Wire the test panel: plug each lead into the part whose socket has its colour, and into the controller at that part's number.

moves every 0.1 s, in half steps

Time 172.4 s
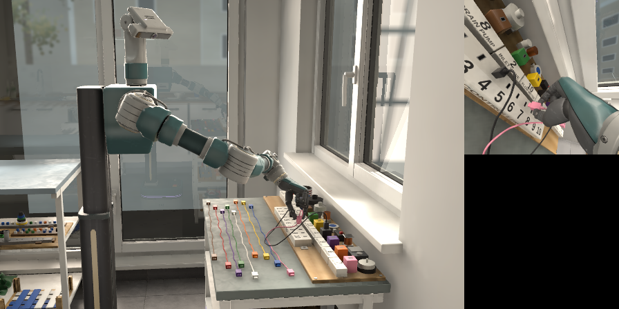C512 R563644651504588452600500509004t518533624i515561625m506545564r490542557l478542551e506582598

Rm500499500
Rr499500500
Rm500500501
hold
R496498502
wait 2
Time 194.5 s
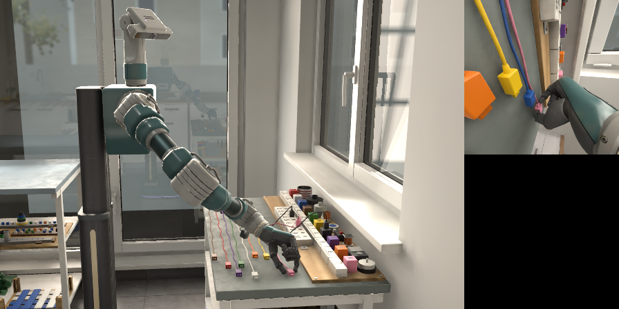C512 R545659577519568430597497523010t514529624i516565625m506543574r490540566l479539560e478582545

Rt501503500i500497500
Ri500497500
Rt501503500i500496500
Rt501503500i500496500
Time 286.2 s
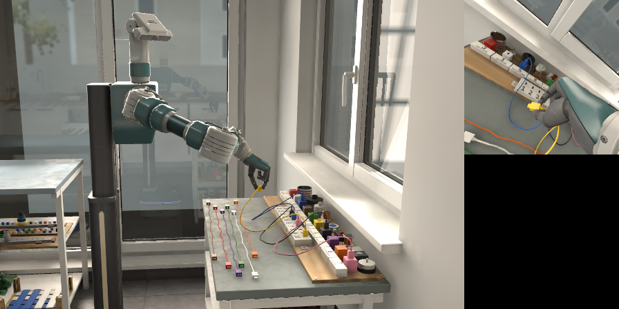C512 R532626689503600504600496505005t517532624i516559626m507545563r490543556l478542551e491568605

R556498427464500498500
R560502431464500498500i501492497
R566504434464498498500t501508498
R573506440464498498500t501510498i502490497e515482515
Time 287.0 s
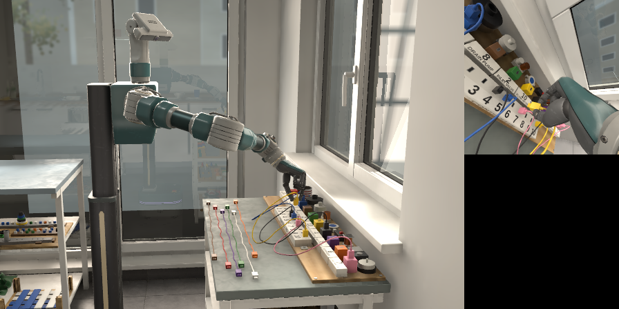C512 R563629660504590457600499508005t518532624i516559626m507545563r490543556l478542551e497561611

R589528479i503484494e520512543
R579534488498500498500e516518543
R556538497500500498500
R532538502
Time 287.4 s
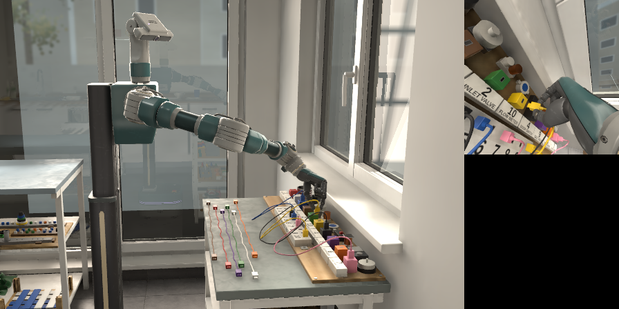C512 R579635656505588453600499508005t518532624i516559626m507545563r490543556l478542551e501564620

R512524503
Rt501513496i502487495
Rt500508498i501491497
Rt500506498i500493498
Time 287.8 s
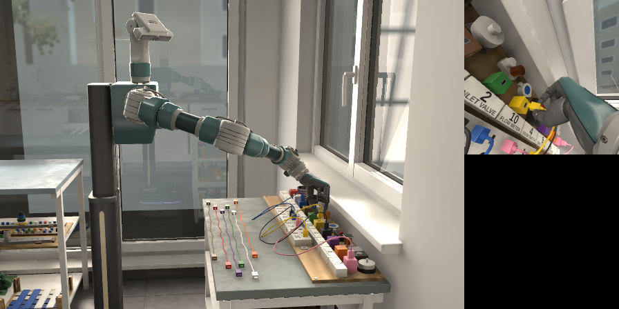C512 R582640656505588453600498508005t518532624i516559626m507545563r490543556l478542551e501566622

Rm500500501
R498502506492500498500r500500501l500500501
R497506510482500499500i501493498
R497508510478500499500
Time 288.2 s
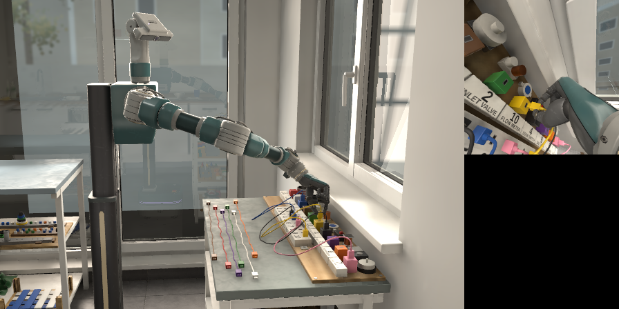C512 R582640656506585447600499509006t518532624i516559626m507545564r490543557l478542552e502567624

R496510508482500499500
R496508504488500499500m499499501
R496504502
hold
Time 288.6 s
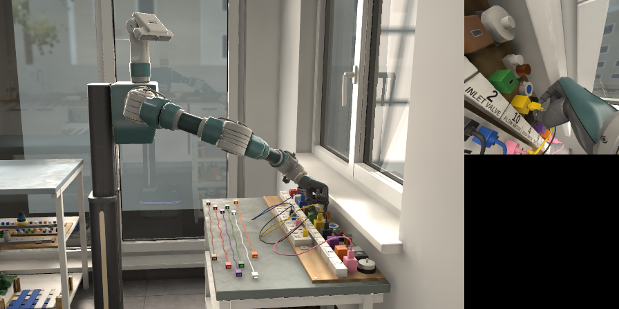C512 R582642657506580440600499509005t518532624i516559626m506544564r490543557l478542552e503568629

R498502500i501492498m500500501
Rt500508498i501491497m500501500
Rt501510497i502489496m500501499r500500499
Rt501512497i502487496l500500499
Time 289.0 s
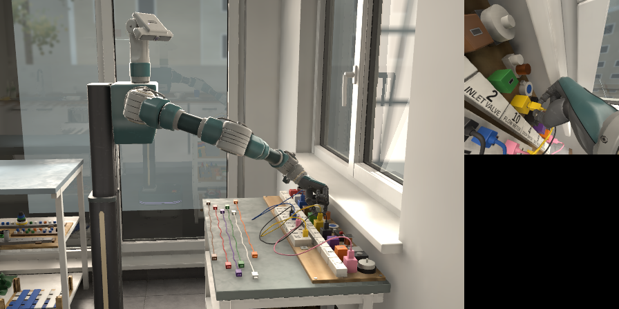C512 R582642657506580440600499509005t517532624i516559626m506545564r490543557l478542552e503568629

R496502502512500501500t502516495i503484494m500500499
R496502504526500503500t501517495i503483494
R496502500534500504500m500500499
R496502500536500504500t502516495e486498461
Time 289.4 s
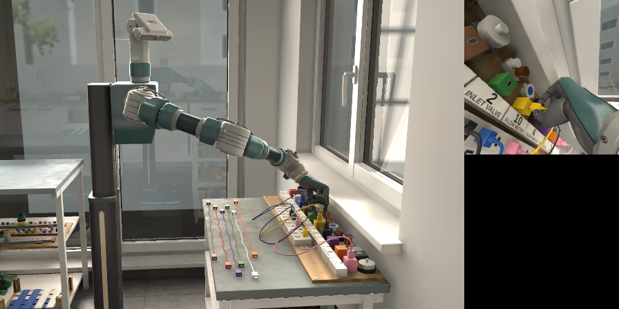C512 R582642657505588452600499508004t517533624i516559626m506545563r490543556l478542551e501568623

R496502502536500504500
R498502502536500504500
R498502498536500504500
R496500496536500504500t499517495i503481493
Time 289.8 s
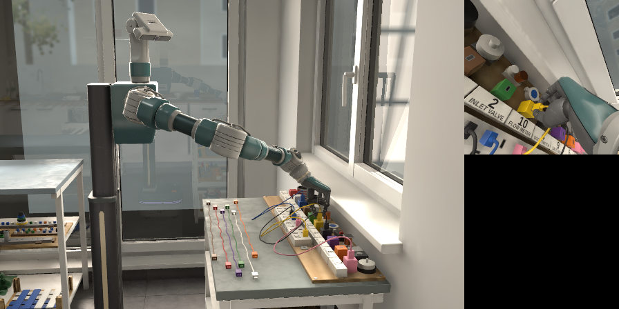C512 R582643658503597476600499508004t518533624i516559626m506545563r490543556l478542551e498568616

R496500498536498504500
R498500498536500502500
R498500498524500501500e489500481
R498500498510500501500
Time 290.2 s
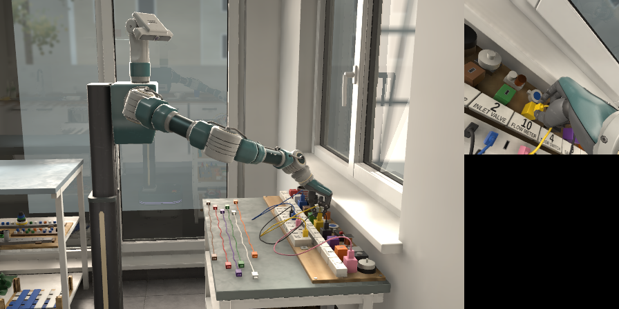C512 R582643658501600499600499508004t514532624i516558626m506545563r490543556l478542551e494569609

hold
hold
hold
hold
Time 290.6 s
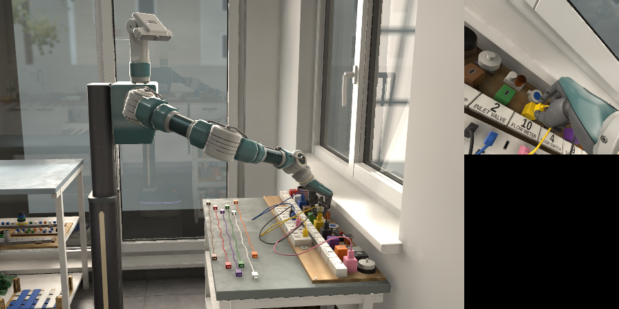C512 R582643658501600500600499508005t514532624i516558626m506545563r490543556l478542551e494568609

hold
hold
R496502502500510498500t503519494i503480493r500501499
R496504502500518498500i504480492
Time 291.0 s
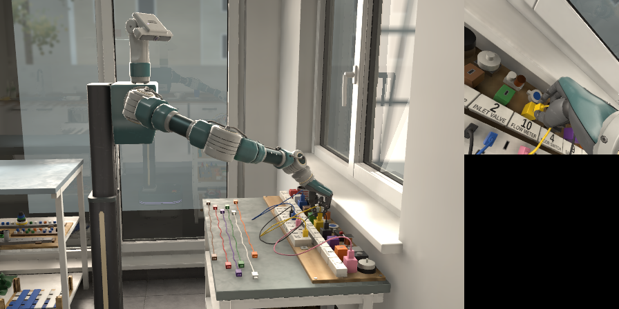C512 R582643657501600500600499505004t514532624i516558626m506545563r490543556l478542551e494568609

R496506502500516500500t503520493
R498506502500512500500i504479491
R496506500498502500500
R496508502498494500500
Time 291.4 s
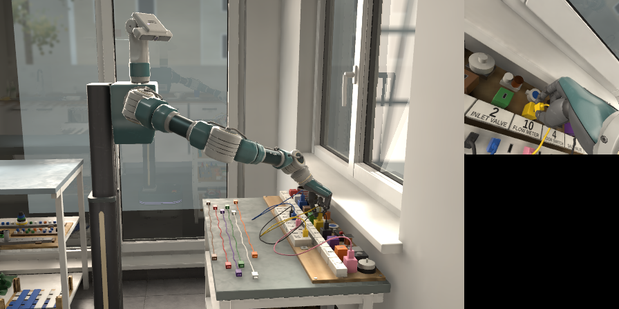C512 R582643657502600501600499496002t511533624i523556626m506545562r490543556l478542551e494569610

R498508500500504500500
R498508500500516500500i495483492
R498508500498510500500
R498510500498498500500
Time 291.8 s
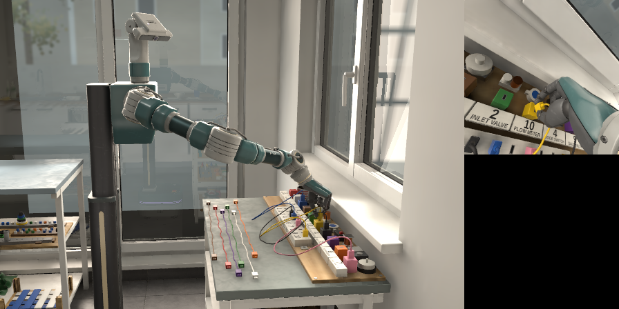C512 R582643658502600500600498493000t509535623i524555625m506545562r490543556l478542551e494570611

R496510498500494500500
R496510498500494500500
hold
hold
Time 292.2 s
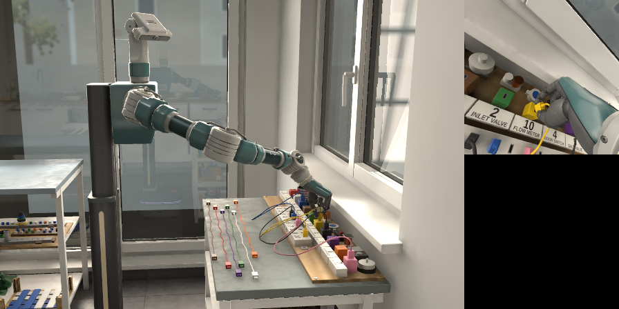C512 R582643658502600501600498496001t509535623i524555625m506545562r490543556l478542551e494570610

R498506500498496500500t508516495i495484493
R498502502498492500500t508514497i495486495
R498502500500490500500t508512497i496487495
R498502498502492500500t507512497i499486495
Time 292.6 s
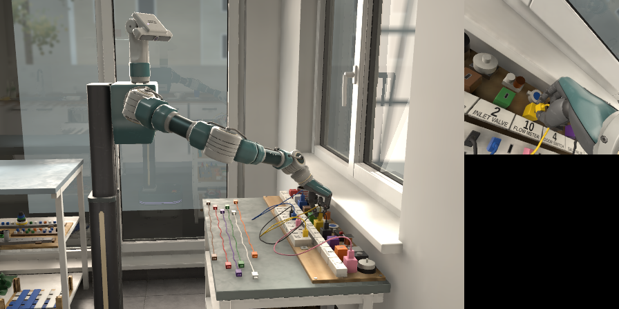C512 R582643658502600501600498501004t510533624i518557626m506545562r490543556l478542551e494570610

R496502496504498500500i500487495
R496502498506502502500t505512497i501487496
R496502498508506502500i502488496
R498502498510508501500t504512497
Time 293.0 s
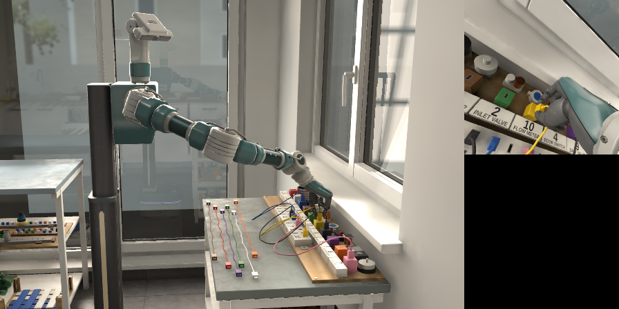C512 R582643658501600506600498500005t512531624i516558626m506545562r490543556l478542551e493570609

R496502500506508502500
R496502500502506502500
hold
hold
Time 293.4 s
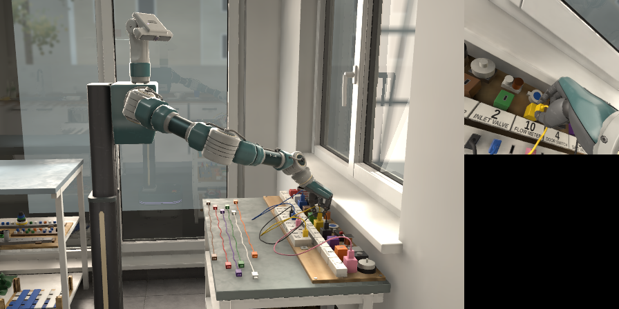C512 R582643658501600509600499496005t512531624i516558626m506545562r490543556l478542551e493570608

R496504500500504500500t504514497i502487496
R498504500500508498500t504520494i503481492m500500501r500499501
R498504500498510498500t504521493i503479491
R498506500498510500500
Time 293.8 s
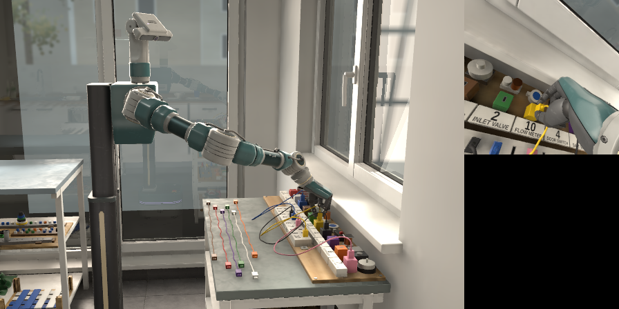C512 R582643658502600509600498492004t512532624i517557626m506545563r490543556l478542551e493571609

R496508500498502500500t505521493r500501499
Rm500500499
R496508498500508500500
R496508498500520500500e507500510
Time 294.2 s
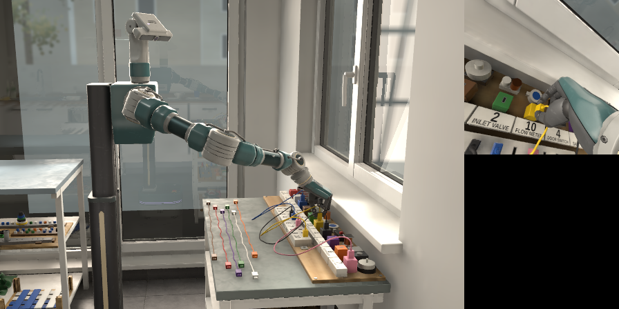C512 R582643658503600509599498490004t512532624i516557626m506545563r490543556l478542551e493571609

R496510500e507500510
R496510500498502500500e500506504
R496510498498494500500e498506500
R496510498498492500500
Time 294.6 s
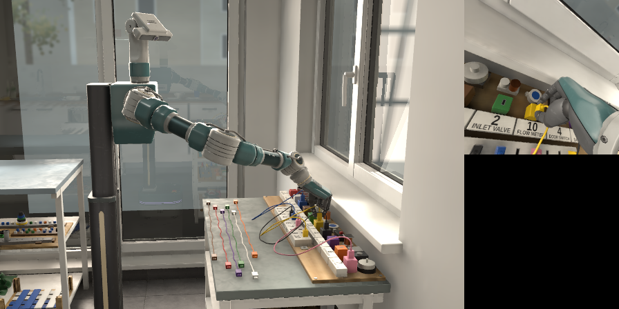C512 R582643658504600509599498484004t512531624i516557626m506545562r490543556l478542551e493571610

hold
hold
R496512496498486502500t505525491i504476490
R494514496498476502500t507536484i507466482m500500501
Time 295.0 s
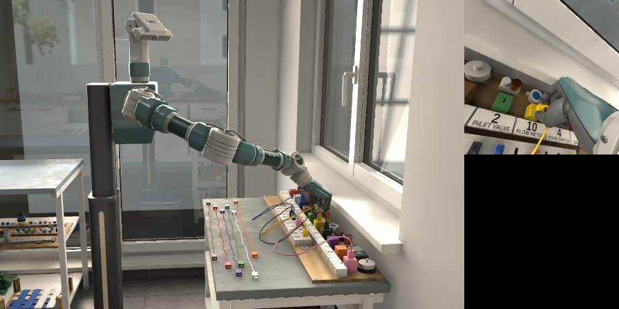C512 R582643658503600509600498490004t512531624i516557626m506545562r490543556l478542551e493571609

R494516494498486500500t507538483i507465480
R494520494498502500500t507538482i507464479
R494522494498508500500
R496526494498506502500
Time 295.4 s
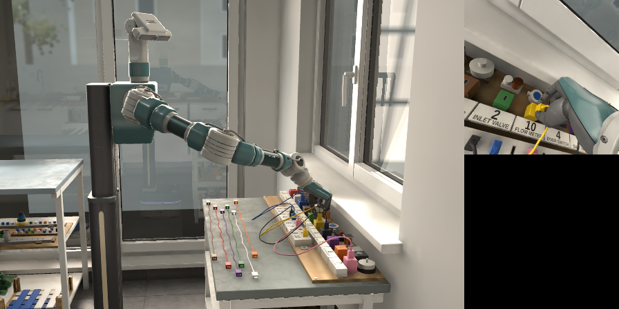C512 R582644658504600509600497494003t511532624i517557626m506545563r490543556l478542551e493571608

R496530494498502502500
R494532492498498502500
hold
hold
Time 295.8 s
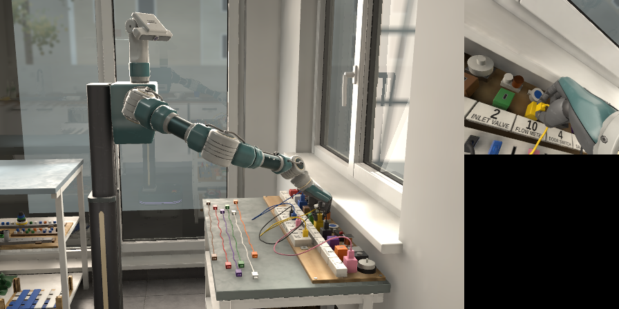C512 R582646657503600509600497494003t511532624i517557626m506545563r490543556l478542551e492572609

hold
R496508498t507533486i505469484m500500499
R498502502t507530488i505471486
R498502502t506523492i503479491m500500502r500499502l501500501
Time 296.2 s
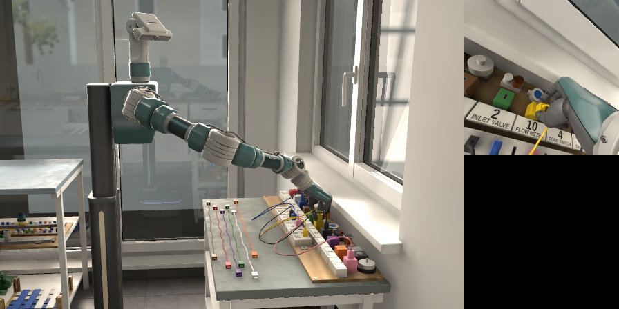C512 R582646657503600509600498494004t510532624i516557626m506545562r490543556l478542551e493572609

R498502502t505509498i500495497m500499504r500498505l501499503
Rt504498500i499507500m500498509r500496507l501498507
Rt505497500i499508500m500499506r500498507l500499504
Rt505497500i499508500m500500505
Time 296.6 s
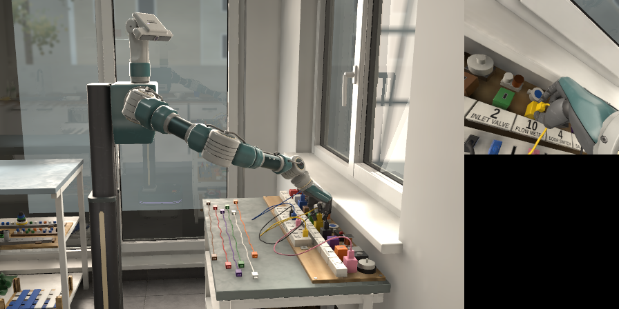C512 R582646657502600509600498494008t513530624i515562626m506543570r490540563l479540557e493572609

R498498502i499504500m500500503r500501503l500500502
Ri500501500r500500502
R496496502498498500500i500499500m500500502
R496488500494492498500t499501500m500500502l500500501
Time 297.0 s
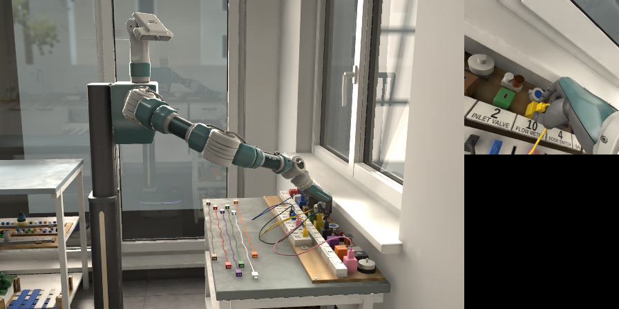C512 R582646657502600508600498496011t516528624i515565625m507543573r490540566l478540558e493572609

R496478500492486496500
R494472500490482495500
R494474500490482497500t499503500i500497500l501499501
R496480500492490498500t500505500i501495500
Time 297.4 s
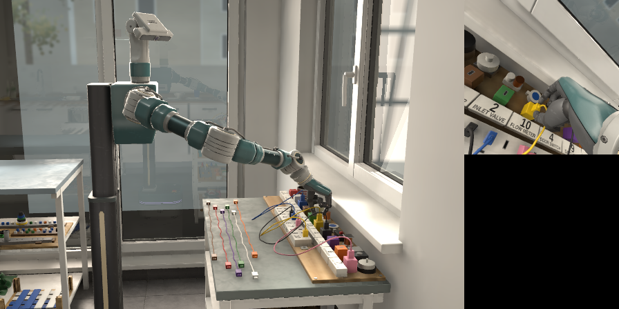C512 R582641657504600501600496508008t515530624i515563626m507543574r490540566l479539559e492569607

R498486502t500505500i501495500
Rt500503500i500497500
Rt500504499i500495499m500500499r500500499l500500499
Rt500502500i500498500m499500500r499500500l500501500
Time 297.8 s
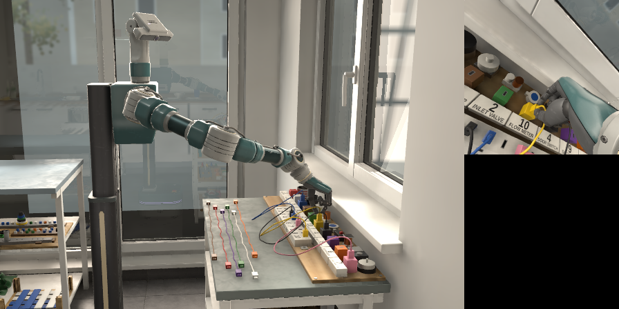C512 R582640657504600500600496508000t516535624i516558625m507543574r490540566l479539559e492568607

R498502502t500504499i501496499
R496504502t500508497i501492497m500500498r500501498l500500498
R496506502t499500500i500501500m501500500r501500500l500499500
R496508500t499498501m500500501
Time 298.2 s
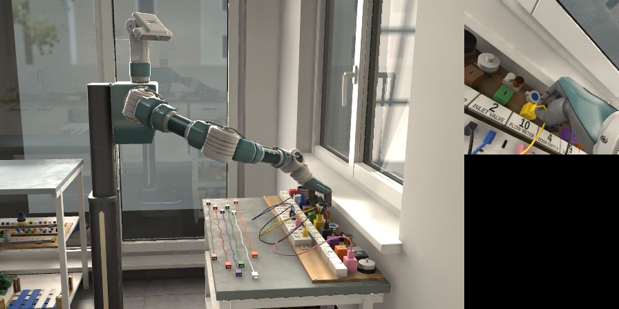C512 R582640657505600501600495508000t515537623i516556625m506543573r490540565l479539559e492568607

R496512500t500501500i500499500m500500501r500500501l500500501
R496516500t501506498i501493498m500500498r499501498l500501498
R496520498t501511496i502488496m500500497r500500497l501500497
R494524496i502489496m500500497r500500497l501501497e500504502
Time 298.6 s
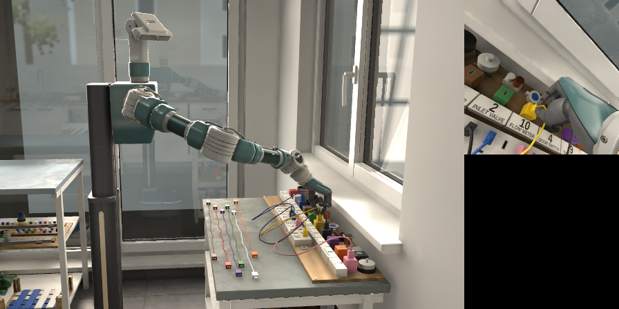C512 R582641657505600501600495508000t515539623i517555624m506543572r490540564l479539557e492569607

R494524496t501509497i502491496m500500497r500500497l501501498
R494526498t501508498i501492497m500500497r500500497l501500498
Rm500500497r500500497l500500498
Rt501509497i502490497m500500497r500500497l500500498
